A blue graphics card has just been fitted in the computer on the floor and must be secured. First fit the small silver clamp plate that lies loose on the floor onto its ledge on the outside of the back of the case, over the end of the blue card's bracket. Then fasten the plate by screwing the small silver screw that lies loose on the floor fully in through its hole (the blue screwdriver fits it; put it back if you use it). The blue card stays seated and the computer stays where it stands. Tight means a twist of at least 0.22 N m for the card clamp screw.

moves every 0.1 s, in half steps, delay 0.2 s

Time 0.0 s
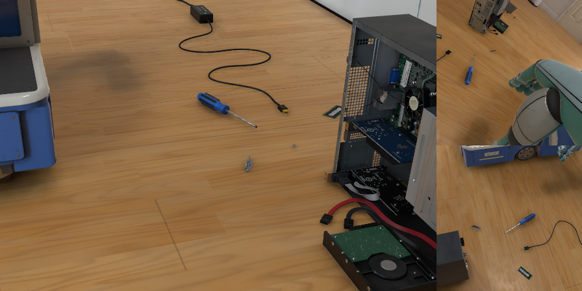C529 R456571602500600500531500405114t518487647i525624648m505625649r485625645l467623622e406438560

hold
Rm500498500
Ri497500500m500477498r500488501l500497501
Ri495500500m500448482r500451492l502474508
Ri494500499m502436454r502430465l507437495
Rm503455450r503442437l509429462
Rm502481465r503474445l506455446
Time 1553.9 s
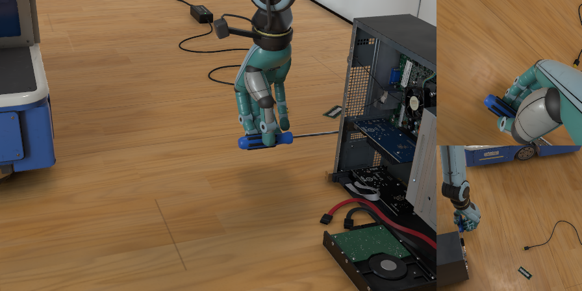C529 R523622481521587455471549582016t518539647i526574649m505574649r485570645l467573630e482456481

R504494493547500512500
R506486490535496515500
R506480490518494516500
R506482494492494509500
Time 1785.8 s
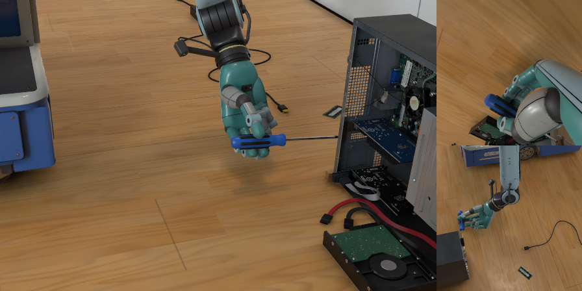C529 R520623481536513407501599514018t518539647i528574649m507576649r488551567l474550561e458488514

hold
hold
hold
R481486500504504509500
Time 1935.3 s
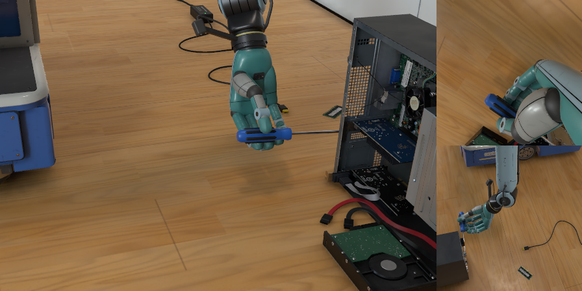C529 R523621482529535411488594533019t518538648i525574649m505575649r485573644l468573630e471474511

R504512486481488486500
R502510497467494485500
R501508503463500484500
R501500510469504490500t497518494i499490497r501497499
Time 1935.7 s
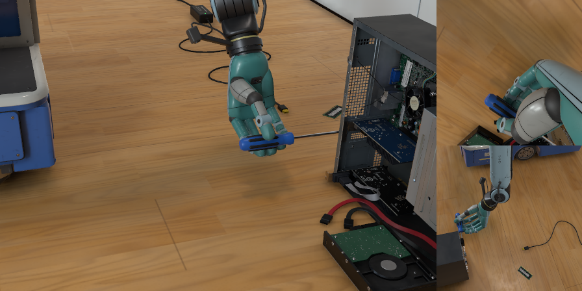C529 R524623479538529412491596528019t518538648i525574649m505575649r485573644l468573630e469476510

R499496516480510497500
R499492516
hold
hold
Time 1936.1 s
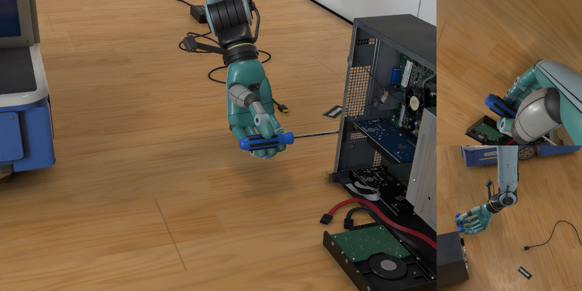C529 R523622480536516408494599515019t518538648i524574649m505575649r486573644l468573630e465485514

hold
hold
R504504493500494496500
R506510487500490493500
R506512487492490490500
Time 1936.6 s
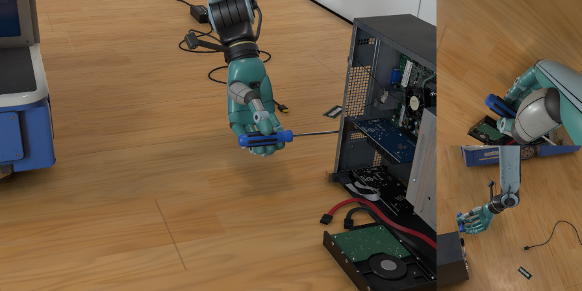C529 R523622481535516408494599515019t518538648i524574649m505575649r486573644l468573630e465485514

R504510493481494488500
R504508498472498488500
R502504504469500490500
R502494513473508498500
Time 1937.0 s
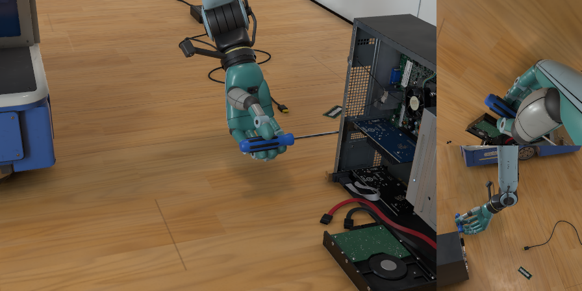C529 R524623479539509408498600509019t518538648i524574649m505575649r486573644l468573630e461491514

R499482525483514508500
R500480523501516514500
R501482517519510514500e525448501
R502486508532506513500
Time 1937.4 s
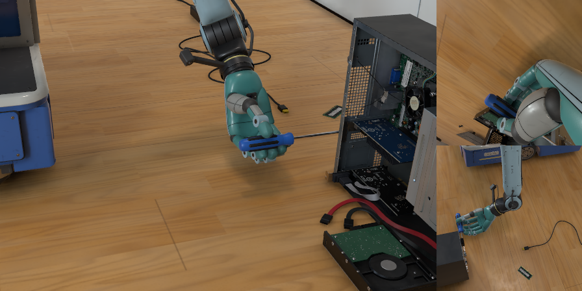C529 R523622481535497406499600497019t517538648i524574649m505575648r486573644l468573630e457499516

R503488499537502509500
R505500489532494501500
R505510477520486491500
R505516480501486487500
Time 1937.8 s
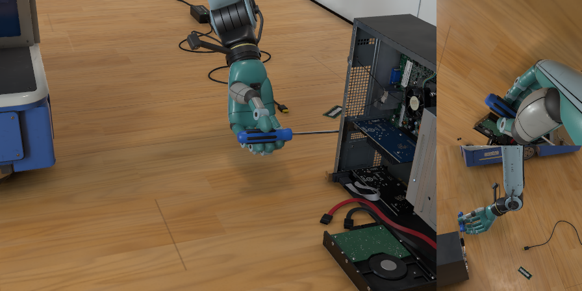C529 R523621482532513406493599511019t517538648i524574649m505575649r486573644l468573630e463487515

R505514489483490485500
R504512498469496486500
R503508502463498487500
R500500507471504494500
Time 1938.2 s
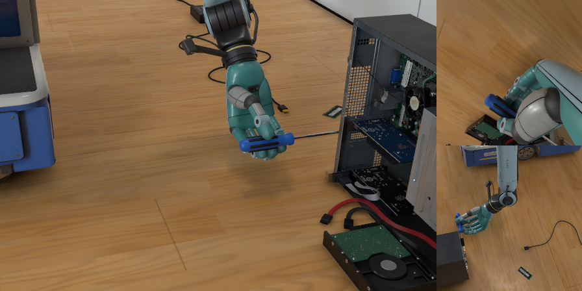C529 R524623479539512409498599512019t517538648i524574649m505575648r486573644l468573630e461490514

R499492513481508500500t498518494r500498499
R499490513
hold
hold
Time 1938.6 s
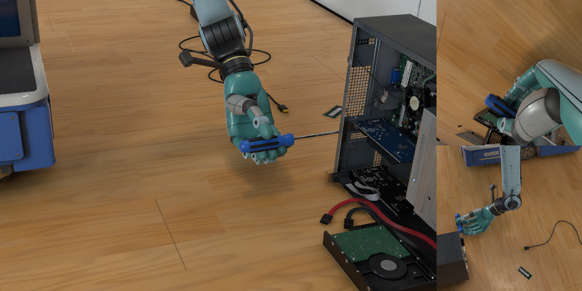C529 R523623480537497407501600497019t517538648i524574649m505575648r486573644l468573630e456500515

hold
hold
R501498510500506500500
R501498517502510501500
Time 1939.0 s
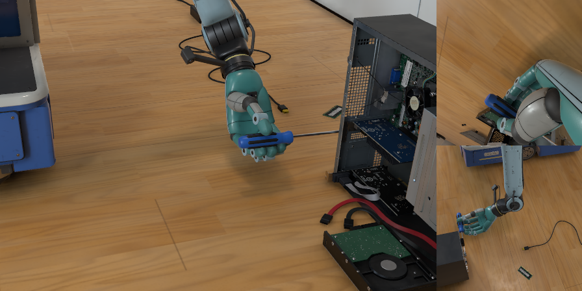C529 R523622480536496407500600496019t517538648i524574649m505575648r485573644l468573630e455501515

R501496517511510505500
R502494513524508507500
R501490506534504509500
R503490499539500510500
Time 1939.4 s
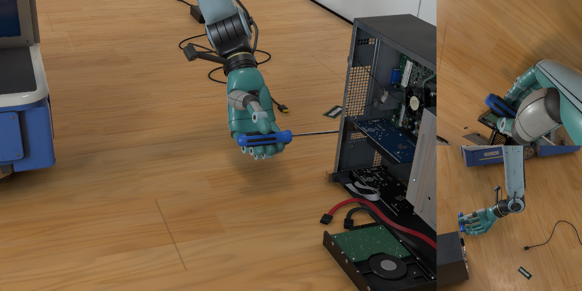C529 R523622482532500405498600500019t517538647i524574649m505575648r485573644l468573630e456499516

R505490484531490507500
R506494471516480505500
R507498474497480498500
R505502484480486495500
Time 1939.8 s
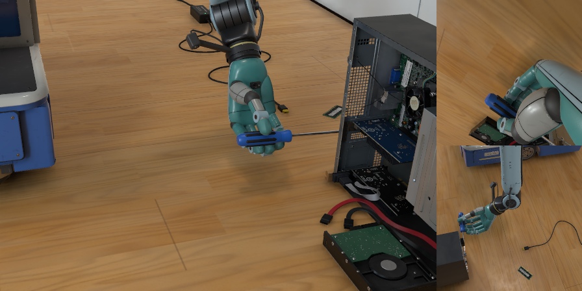C529 R523622481535517408494599516018t517538647i524574649m505575648r485573644l468573630e463485514

R503506495469494490500
R502506501465498488500
R501504510471504489500i500489496r500499500
R499502516483510494500
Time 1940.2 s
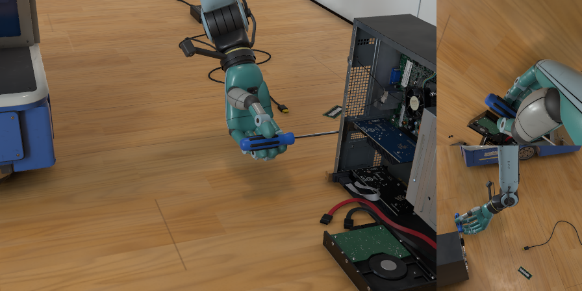C529 R524622479540504409497600503018t517538647i524574649m505575648r485573644l468573630e459493514

R498500518
R500498512
hold
hold
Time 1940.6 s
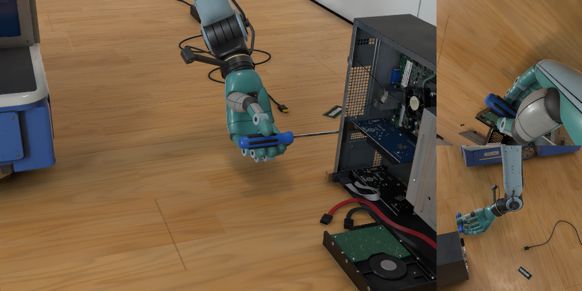C529 R523622481536496407499600496018t517538647i525574649m505575648r485574644l468573630e455501515

hold
R503492499500500504500
R502486497499498509500
R505482496509498512500
R504484498521498515500
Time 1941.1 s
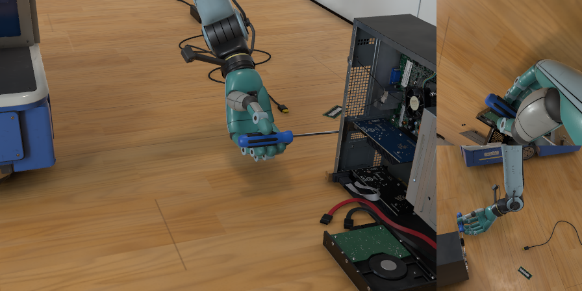C529 R523622481536497407498600496018t517538647i525574649m505575648r485574644l468573630e456500515

R504486498531500514500
R502490501537504513500
R501496510530510504500
R498504518518516497500
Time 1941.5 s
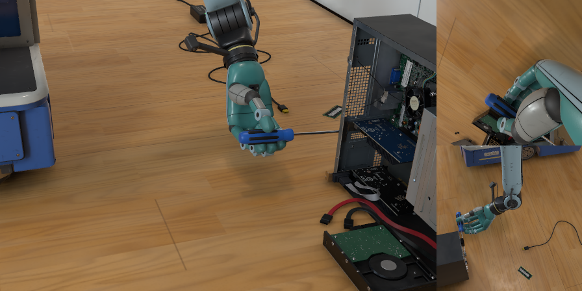C529 R523620480537511408491599508018t517538647i525574649m505575648r485574644l468573630e462488514

R499508516498514492500
R500510512480510490500
R501510506469504490500
R501508503464500490500t499518494r500498499
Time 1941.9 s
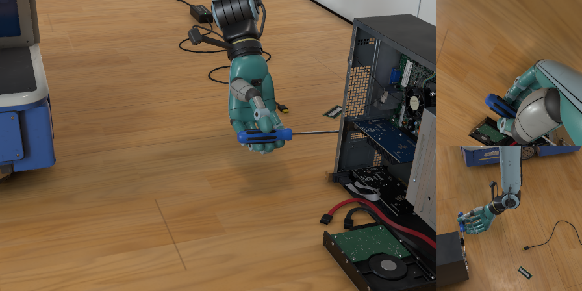C529 R523621482531514406494599512018t517538647i525574649m505575648r485574644l468573630e462488515

R502508497473494490500
R502506489484488492500
hold
hold
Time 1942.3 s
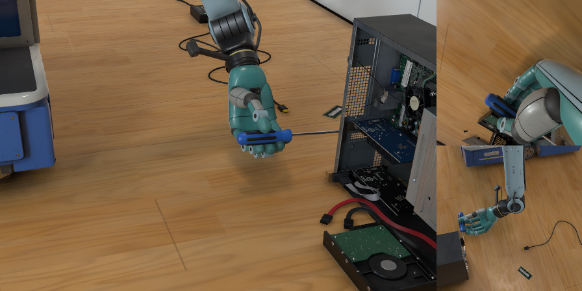C529 R523622482532498405499600497018t518538647i525574649m505575648r485574644l468573630e455501515

hold
hold
hold
R501494506498504503500
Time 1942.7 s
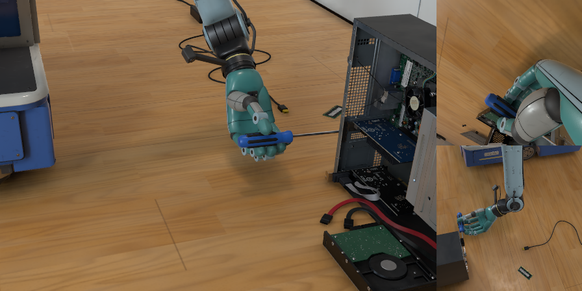C529 R523622481535496407500600496018t517538647i525574649m505575648r485574644l468573630e455501515

R501490510500508507500
R502488513511508509500
R502488508523506512500
R502488504533504511500
R503490499537500509500
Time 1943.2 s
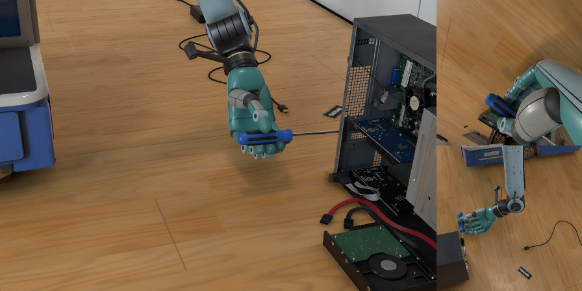C529 R523621482533499405496600498018t518538647i525574649m505575648r485574644l468573630e457498516

R503500488531492500500
R504510479519484493500
R504516479501486487500
R504514486483490485500
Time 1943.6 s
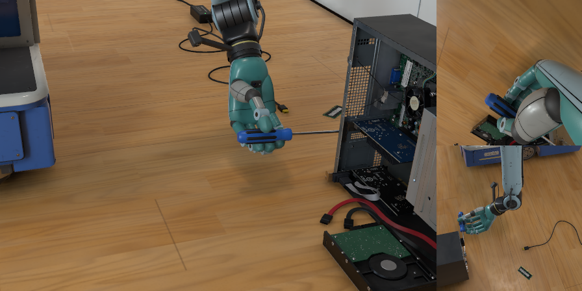C529 R523622481534516407493599514018t518538647i525574649m505575648r485574644l468573630e463485514

R502512497471496487500
R502508501465500488500
R500500507471504494500
R499494513481508500500
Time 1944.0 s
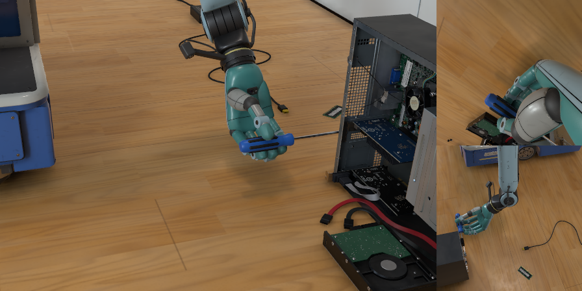C529 R524623479539506408499600507018t518538647i525574649m505575648r485574644l468573630e458494514

R499490513
hold
Rr500499500
R501498503
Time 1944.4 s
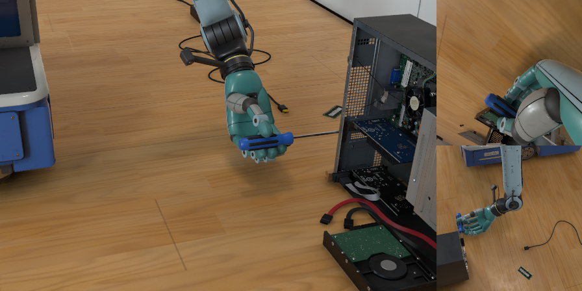C529 R523622480536497407500600497018t518538647i525574649m505575648r485574644l468573630e455500515

hold
hold
R501500510499506502500
R499500516501510503500
R499498516511510505500
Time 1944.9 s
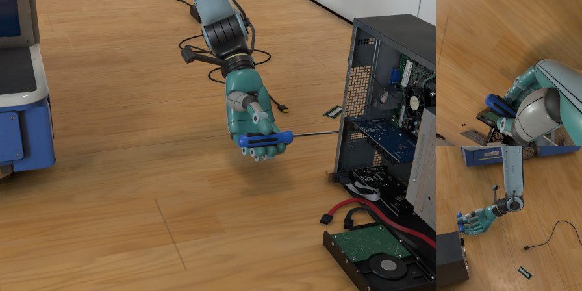C529 R523622481536496407500600496018t518538647i525574649m505575649r485574644l468573630e455501515

R501492510524508507500
R502490504534504509500
R503490499539500510500
R505492484531490507500
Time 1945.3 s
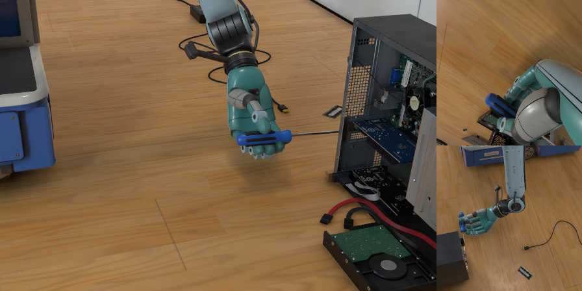C529 R523622483532503405498600502018t518538647i525574649m505575649r485574644l468573630e458496516

R505496473517480503500
R505502473497480498500
R503506483481488493500
R503508495470494488500
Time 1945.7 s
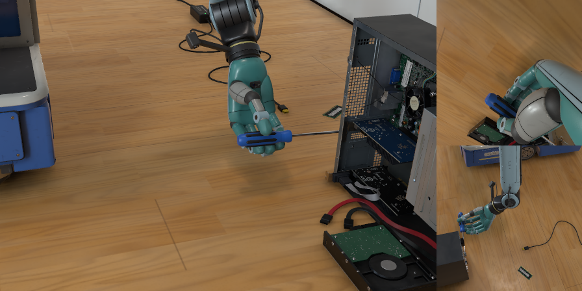C529 R523622480537517409494599516018t518538647i525574649m505575649r485574644l468573630e463485513

R501506503463500487500
R499502516470510491500
R497498531483520497500
R497494531503520502500
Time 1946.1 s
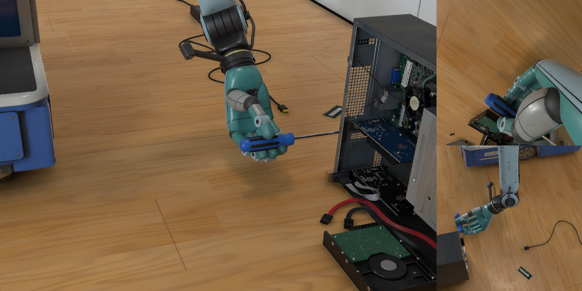C529 R524623479540502408499600501018t518538647i525574649m505575648r485574644l468573630e457497514

R499492521521514508500
R501490510533506511500
R503490499536500510500
R505492484529490506500
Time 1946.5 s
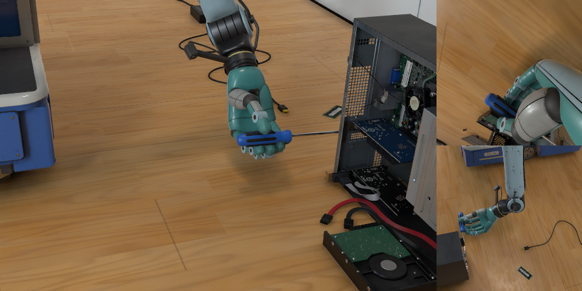C529 R523622482531503405497600502018t518538647i525574649m505575649r485574644l468573630e458496516

R505496473517480503500
R504502474498480496500
R503506483481486493500
R503508495470494488500
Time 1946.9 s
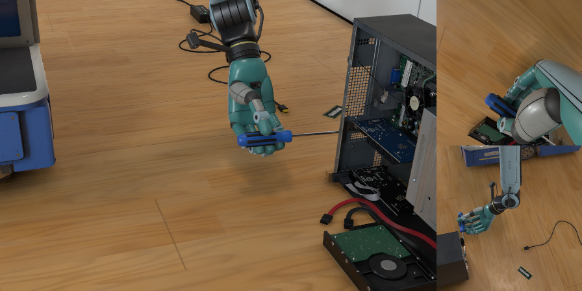C529 R523622480536517408493599516018t518538647i525574649m505575649r485574644l468573630e463485513

R502508501465498488500
R499504509471504489500
R499500516482510496500
R499498516
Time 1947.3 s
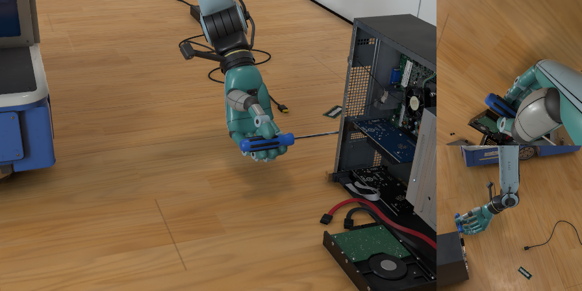C529 R524623479540502408498600501018t518538647i525574649m505575648r485574644l468573630e457497514

R500498512
hold
R501498503
hold
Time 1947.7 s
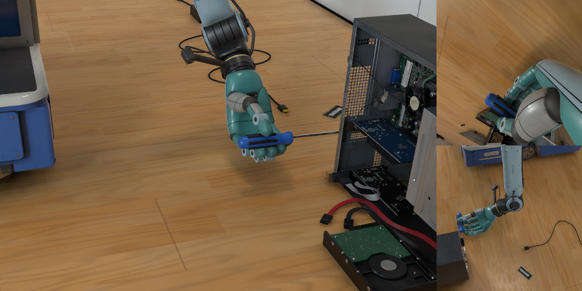C529 R523623481536496407500600496018t518538647i525574649m505575649r485574644l468573630e455502515

hold
R502502508501506498500
R501504514504510498500
R501502514514510499500
R501496510524506503500
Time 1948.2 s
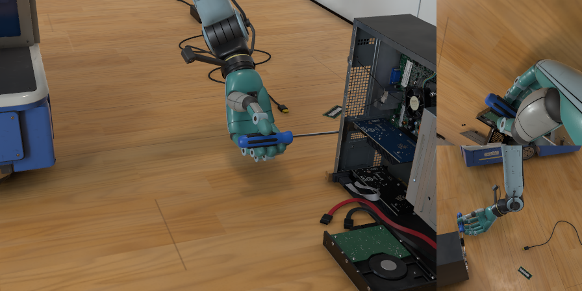C529 R523623481535496406500600496018t518538647i525574649m505575649r485574644l468573630e454503515

R502492504534504507500
R503490499537500509500
R504496490530494504500
R503502483519486500500
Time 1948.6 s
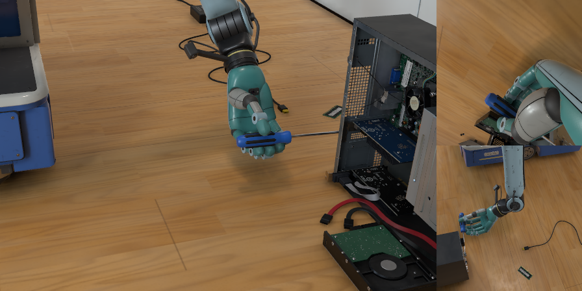C529 R523623483532508405498600508018t518539647i525574649m505575649r485574644l468573630e459492515

R503508483500488493500
R505508489480492490500t499517495
R502508497468498487500
R502506501464500490500
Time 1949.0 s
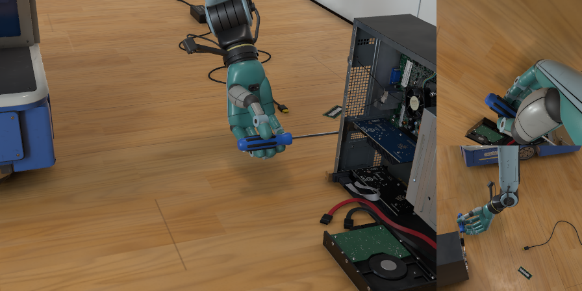C529 R523624481536517408497599517018t518538647i525574649m505575649r485574644l468573630e462487513

R501496506470502496500
R499488509481504505500
hold
hold
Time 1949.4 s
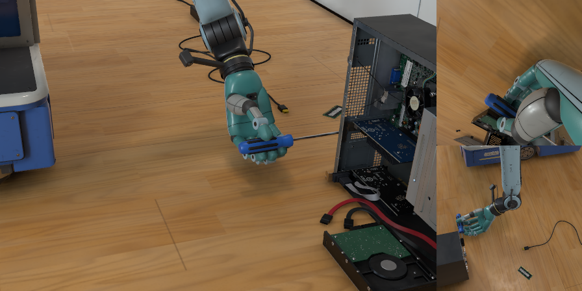C529 R523624480537498407503600499018t518538648i525574649m505575648r485574644l468573630e455501515

hold
R502498501499500502500
hold
hold
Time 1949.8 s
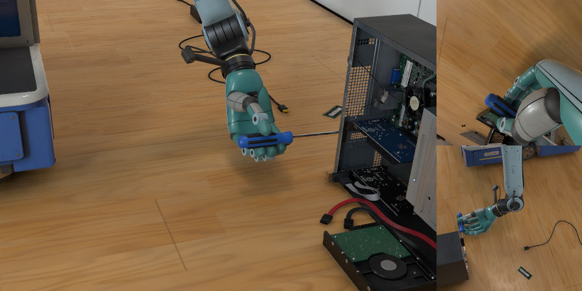C529 R523622481535497407500600496018t518538648i525574649m505575648r485574644l468573630e455501515

hold
R501502494499494497500
R505504489503490495500
R505504489513490498500
R504498493526494504500
R502492497534496509500
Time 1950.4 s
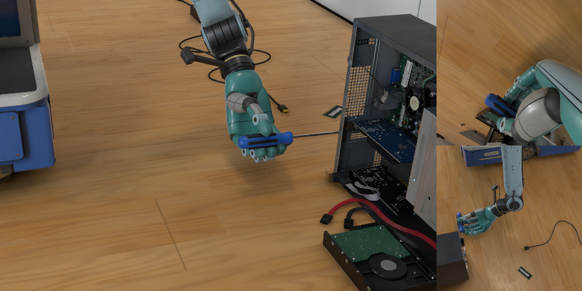C529 R523623480538496408501600497018t518538648i525574649m505575648r485574644l468573630e455500514

R503488499537498513500
R501480503526502519500
R501476506512506519500
R501480506493506512500
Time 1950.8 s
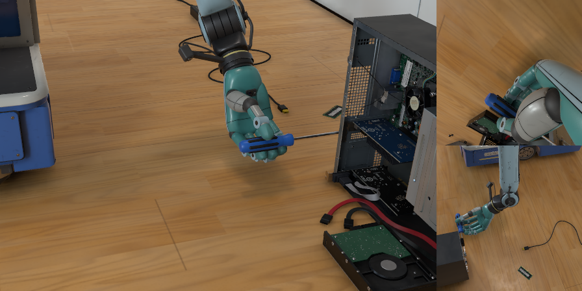C529 R524623479540513409497599512018t518538648i525574649m505575649r485574644l468573630e462486513

R501492506477504502500
R501502503466500493500
R501506503464500490500
R499510506473502486500
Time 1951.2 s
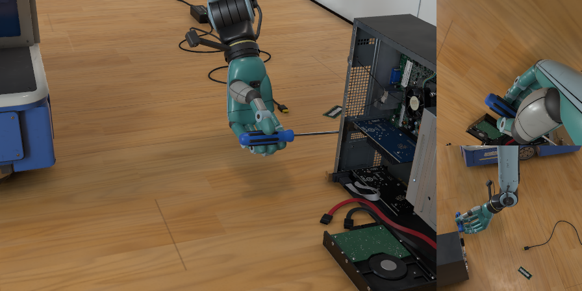C529 R524621480537512408491599509018t518538648i525574649m505575648r485574644l468573630e461489514

R498514511485504486500
hold
R500508504497502493500
R501502503
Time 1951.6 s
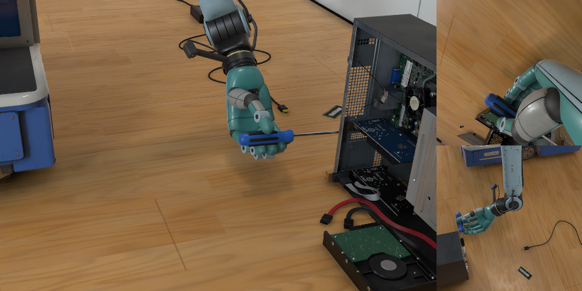C529 R523622480536497407498600496018t518538648i525574649m505575648r485574644l468573630e455500515

hold
hold
hold
R501492503500502504500
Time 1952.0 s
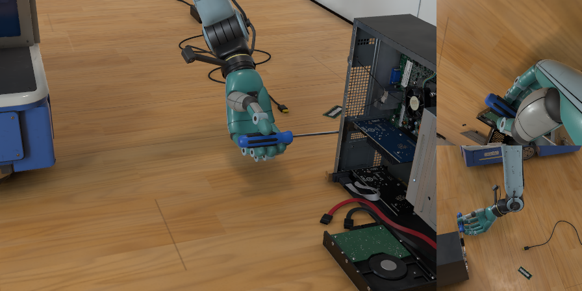C529 R523622481536496407500600495018t518538648i525574649m505575648r485574644l468573630e454502515

R502486504501502510500
R502484504510502514500
R503484502522502514500
R503486499532502513500
R503490499536502510500
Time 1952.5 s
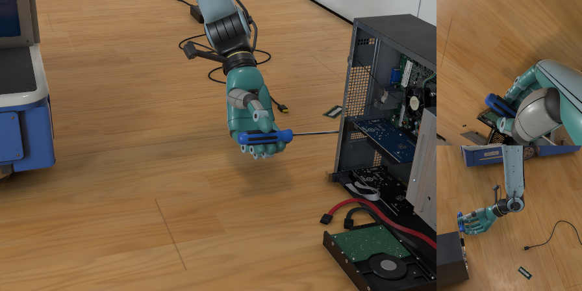C529 R523621481535499406495600497018t518538648i525574649m505575648r485574644l468573630e457497516

R502506497532500498500
R501522494523496486500
R501526494503496480500
R502522497485498482500
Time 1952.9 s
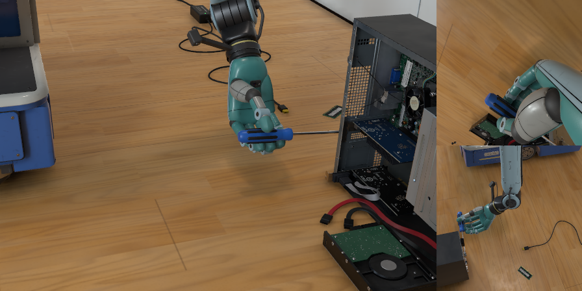C529 R523621481535516408492599514018t518538648i525574649m505575649r485574644l468573630e463486513

R502514501470500484500
R501508503465502488500
R500498504470502496500
R499488506479502504500
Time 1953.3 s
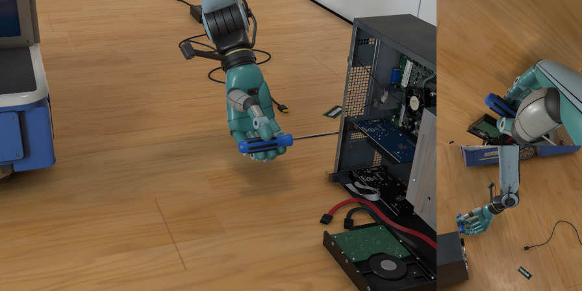C529 R523624480537507407501600507018t518538648i525574649m505575648r485574644l468573630e457496514

R500486504489500507500
hold
R501496503498500503500
hold
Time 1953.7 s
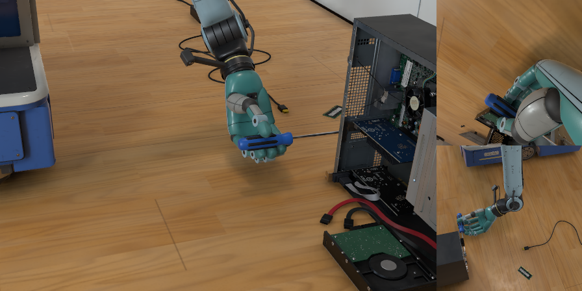C529 R523623481536496407501600496018t518538648i525574649m505575648r485574644l468573630e454501515

hold
hold
R497498498
R492498498
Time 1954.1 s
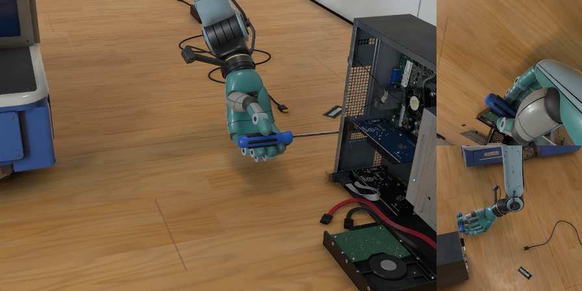C529 R523623481536496407500600496018t518538648i525574649m505575648r485574644l468573630e454502515

R490498496
Ri500490497r499498500
hold
hold
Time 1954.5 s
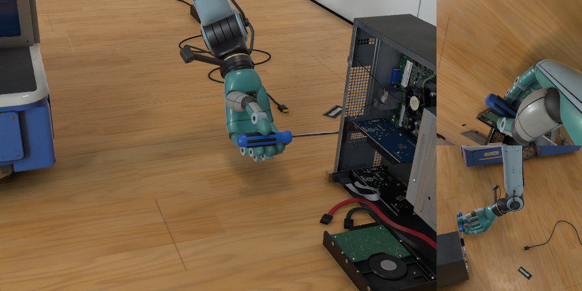C529 R522622481536496407500600496018t517538648i525574649m505575649r485574645l468573630e455501515

Rm500494497r500497499
hold
R500500500502500501500
R501498498516500505500
R501494498530500509500
